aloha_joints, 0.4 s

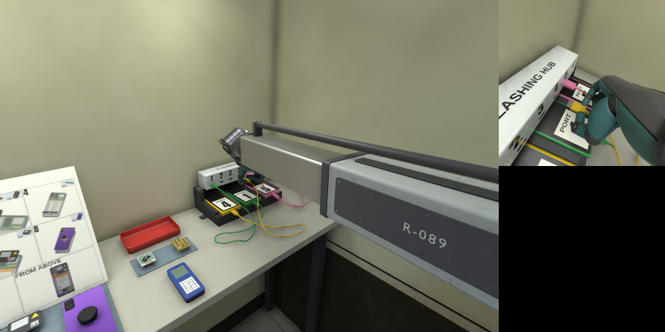R joints -5 86 282 -33 -68 96, 904 -5 852, 29 14 -95, 24 -97 -7, 0, tips 18 33 104, 19 60 104, 7 33 74, -8 29 67, -17 31 59. Torso joints 594. Base. Camera 108 333 1253, 86 -37 -36, -40 -92 -1
[-0.095, 1.506, 0.282, -0.580, -1.185, 1.676, 0.00, 0.018, 0.033, 0.104, 0.019, 0.060, 0.104, 0.007, 0.033, 0.074, -0.008, 0.029, 0.067, -0.017, 0.031, 0.059, 0.594, 0.000, 0.000, 0.000]

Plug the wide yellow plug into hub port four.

[-0.096, 1.508, 0.304, -0.577, -1.176, 1.672, 0.00, 0.018, 0.034, 0.103, 0.020, 0.058, 0.102, 0.007, 0.033, 0.075, -0.008, 0.030, 0.067, -0.016, 0.031, 0.062, 0.594, 0.000, 0.000, 0.000]
